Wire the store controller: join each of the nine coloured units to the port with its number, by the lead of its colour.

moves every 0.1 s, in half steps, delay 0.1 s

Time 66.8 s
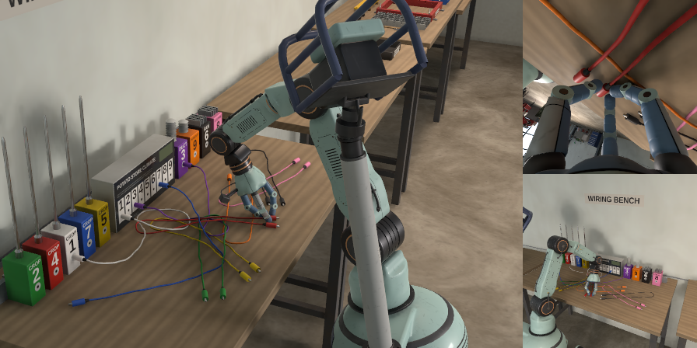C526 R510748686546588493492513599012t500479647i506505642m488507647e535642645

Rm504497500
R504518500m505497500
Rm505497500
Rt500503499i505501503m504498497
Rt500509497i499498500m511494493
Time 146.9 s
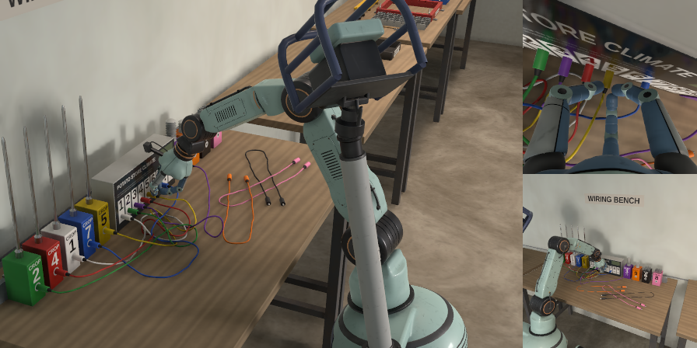C526 R436736698453586520554510584011t500482644i508507645m493508642e531644644

R584466550496540500500t500497502i510504502m490503504
R594478573494554499500t500498501i508503501m491502503
R593490587494560499500t500498501i504501501
R590498591496564500500m496501501
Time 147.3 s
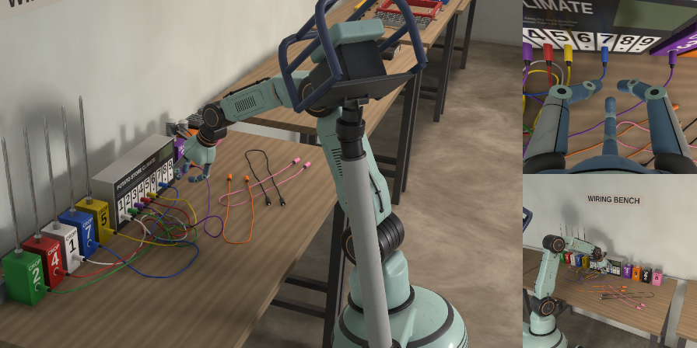C526 R455729710461587531578513562026t500478646i518511646m483510645e540639641

R588508593498566500500
R586514596498564498500i501500500
R578524595498560498500
R571534587500552498500
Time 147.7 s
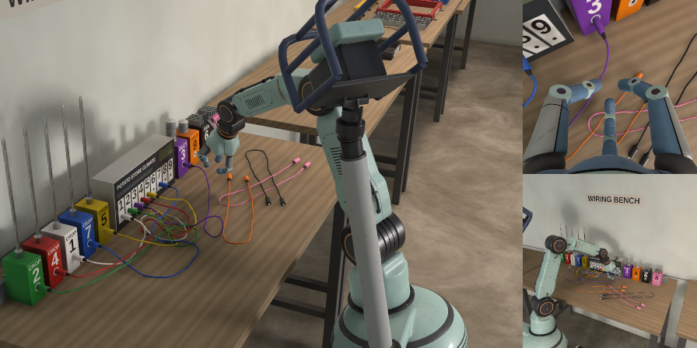C526 R474731731479588543597514519029t500477646i519511646m481511646e541640644

R551538561500534496500
R528536535500518496500
R510522515
R502508504500502498500
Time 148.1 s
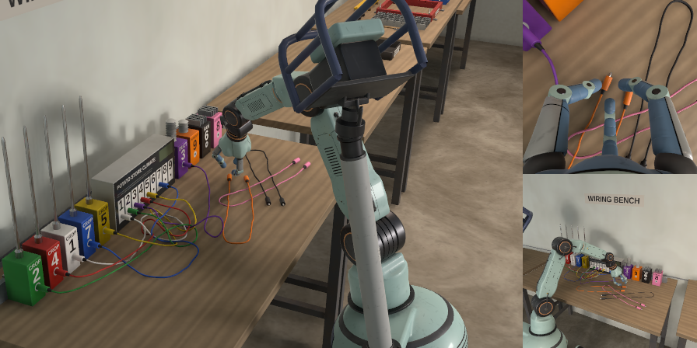C526 R484739743490588546599513497030t500477646i520511646m480511646e537643651

R500502500
hold
R500502500500498500500
R500512500500492500500
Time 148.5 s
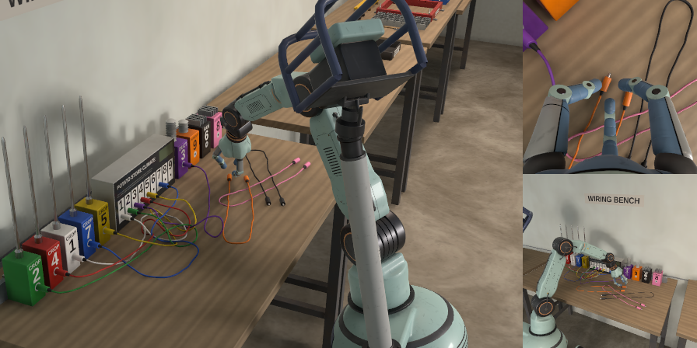C526 R484739743491589546599512497030t500477646i520511646m480511646e536644652

R500524502500488500500
R500528502500492500500
R500524500
R500520498
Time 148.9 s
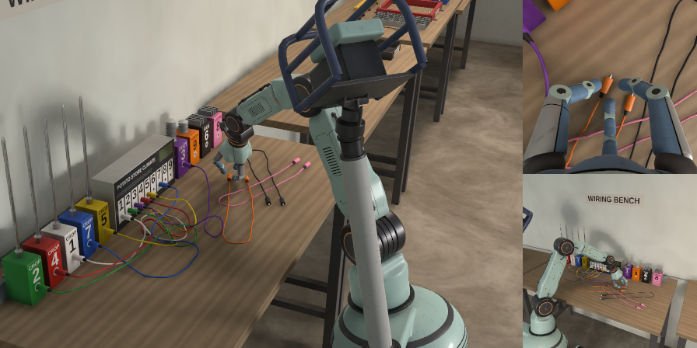C526 R484744743488589545599512503030t500477646i520511646m480511646e536645653

R500518500t500504500i496498500m503498500
R500516500
R500514500t500504500i496498500m502499501
R498514502t500504500i496498500m501499502
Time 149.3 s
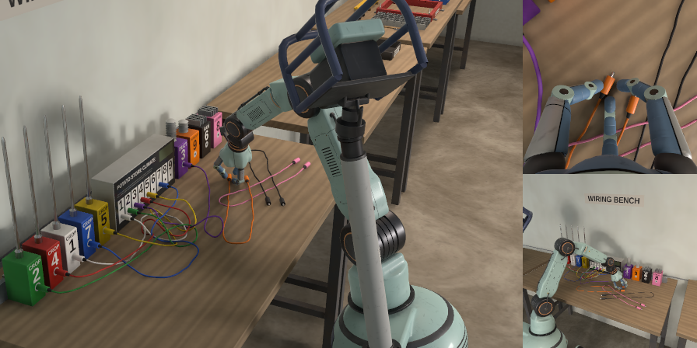C526 R484747743488589545599512503021t500481646i517510647m486509645e535645654

R498516502t500504500i496498500m500500502
R500516502t500499500i496498500m499500503
R500518502i496497500m494502503
R502520504i496497500
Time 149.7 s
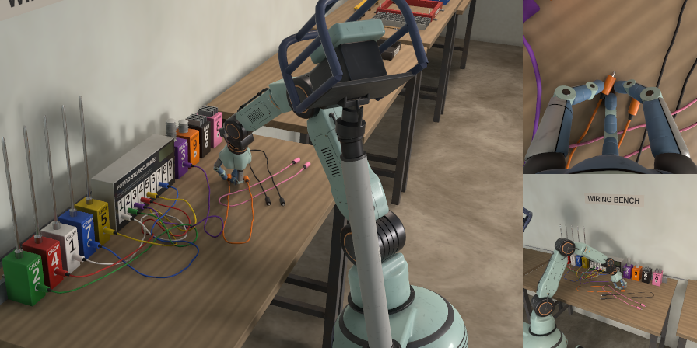C526 R484748743488588545599512503013t500480647i512507647m494506642e534646655

R500518504i496497500
R500518504i495497500
Rt500501500i497499500
Rt500503499i496498497m495501503
Rt500507497i492496494m499499501
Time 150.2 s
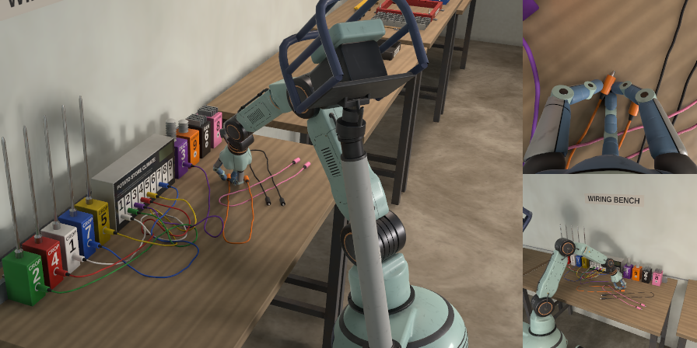C526 R484749743487588545599513503010t500480647i509505647m494506642e534646655

Rt500512495i486492490m505495498
Rt500521489i476486481m515489489
R502516502t500531481i467480467m525483477
R504510502t500531481i467480467m526483476
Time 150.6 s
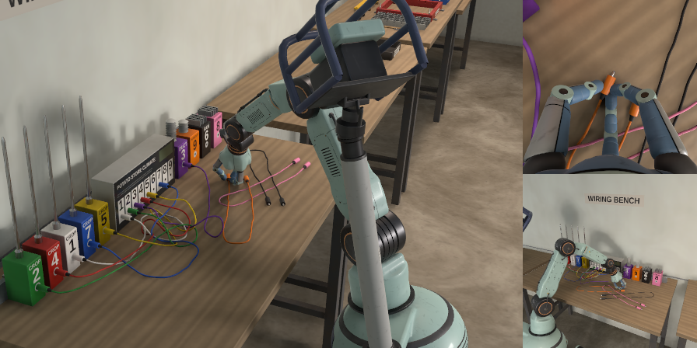C526 R483749743487588545599513503007t500481646i506504645m495505641e534646655

R504498502t500531481
R502476502
R498452498500498500500t500528483i470481470m523484479
R489434487504492502500t500522488i475484478m518487486
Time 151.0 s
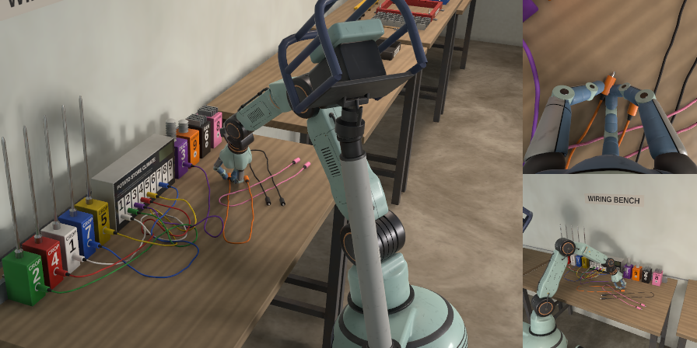C526 R484747743488589545599512503005t500482645i505505645m496505641e535645654

R475430474506480503500t500521489i476485480m516488487
R454444459502454498500
R438464448499430490500t500522488i475483478m518486485
R429488451499418488500
